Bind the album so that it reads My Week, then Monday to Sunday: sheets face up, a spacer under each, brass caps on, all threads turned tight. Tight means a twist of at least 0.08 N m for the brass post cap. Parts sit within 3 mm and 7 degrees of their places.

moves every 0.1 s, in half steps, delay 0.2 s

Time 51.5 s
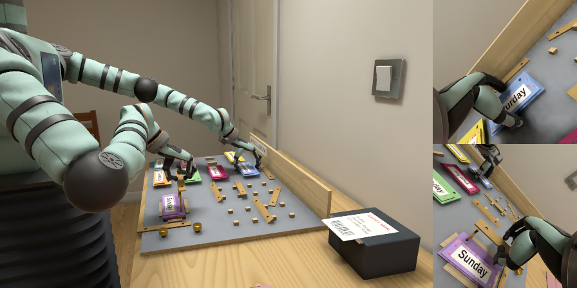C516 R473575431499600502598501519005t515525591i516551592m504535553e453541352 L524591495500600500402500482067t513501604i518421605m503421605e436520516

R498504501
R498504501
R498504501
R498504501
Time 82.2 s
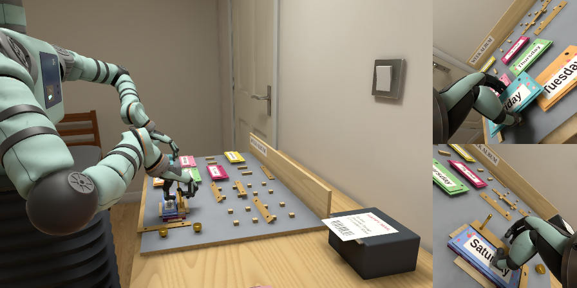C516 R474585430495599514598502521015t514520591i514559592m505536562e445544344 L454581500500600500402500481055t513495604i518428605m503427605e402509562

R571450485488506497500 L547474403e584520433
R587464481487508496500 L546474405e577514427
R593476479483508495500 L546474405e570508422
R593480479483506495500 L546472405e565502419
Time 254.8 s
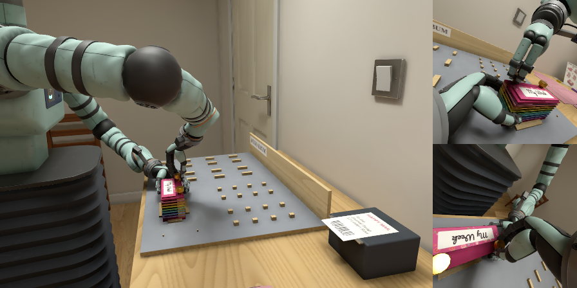C516 R470574443501600499440501580013t511525604i521550605m506550605e474502359 L465587445517534408402500482057t513496604i518426605m503426605e386558534

R494498498502574501500
R492500500502574501500e481546463
R494500500502578501500e470590458
R497500497500588500500
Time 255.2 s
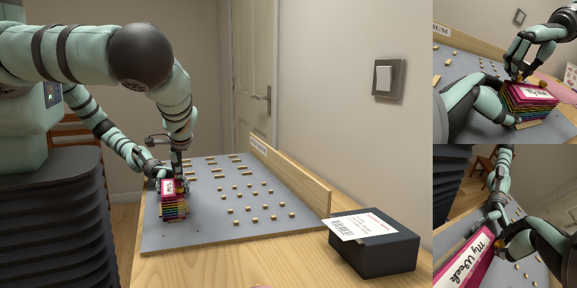C516 R470574443500600499496501600013t512525604i521551606m505550605e472501354 L465587445517534408402500482058t513496604i518426605m503426605e386558534

R498498499501598498500
R498498501501602498500
R498498501501604498500
R498498501501604498500
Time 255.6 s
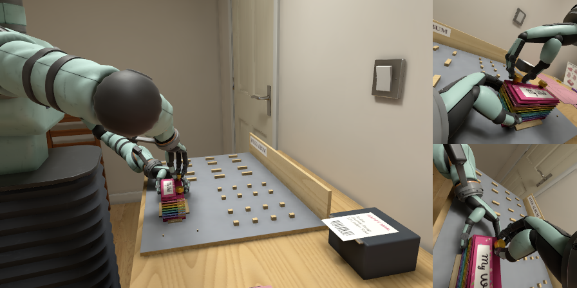C516 R470574443499600499568501574012t512525604i521551606m505550605e468518354 L465587445517534408402500482058t513496604i518426605m503426605e386558534

R498498501501600498500
R498496501501570496500
R498496501499528496500
hold
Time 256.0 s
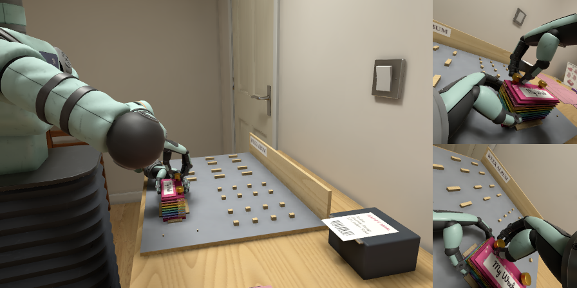C516 R470574443499600501598501518012t512525604i521551606m505550605e466532367 L465587445517534408402500482058t513496604i518426605m503426605e386558534

hold
R498498501500498500500t503510497i498493498m500496498
R498498501500496500500t501502500i500498500m500499500
R498496501500492500500t500499500i500501500m500501500
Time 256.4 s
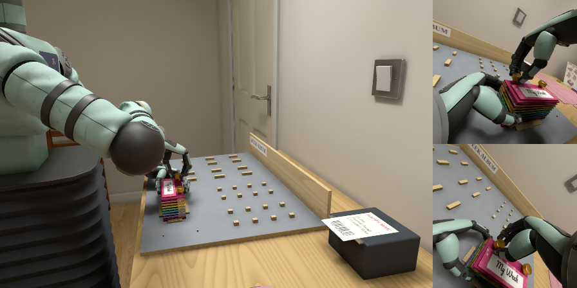C516 R470574443500600500599500512013t512525604i521551606m505550605e466533368 L465587445517534408402500482058t513496604i518426605m503426605e386558534

R498498501500482500500t500499500i500501500m500501500
R498498501500448500500t500498500i500502500m500502500
R498498499500414500500t500498500i500503500m500502500e511436434
R499496498500398500500t500493500i500508500m500508500
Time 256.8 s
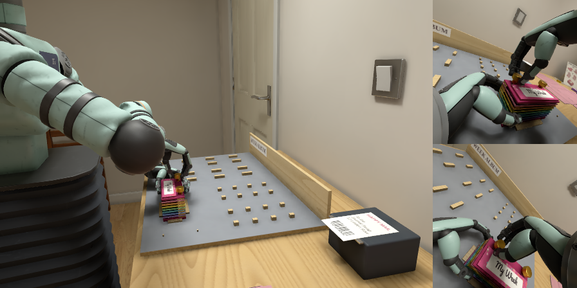C516 R470575443500600500597500525016t512523605i521552606m504552606e467529363 L465587445517534408402500482058t513496604i518426605m503426605e386558534

R499496498500394500500m500508500
R498498499499394502500t500497500m501506500
R498498499499396502500
R498494499501406502500i499500500e527406514
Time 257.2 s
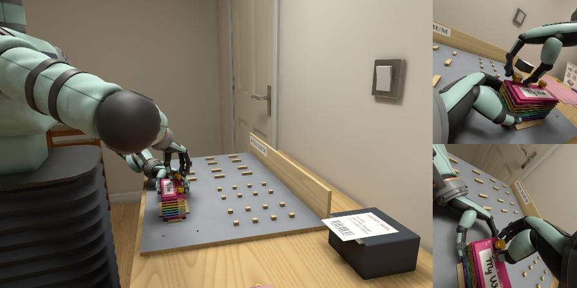C516 R470575443500600499552501585030t512517605i521560606m505560606e469513351 L465587445517534408402500482058t513496604i518426605m503426605e386558533

R500494500501418502500
R506496502500420500500e516472530
R504496501500412500500
R496496501501402502500
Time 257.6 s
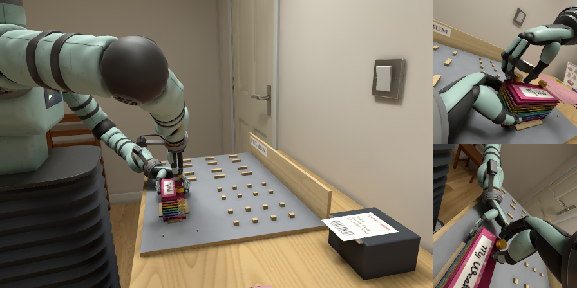C516 R471575443501600499485501599030t512518605i520560606m505561606e473499356 L465587445517534408402500482058t513496604i518426605m503426605e386558534

R496494501501396502500
R496496501501394502500
R497496503500394500500
R497496503499396498500
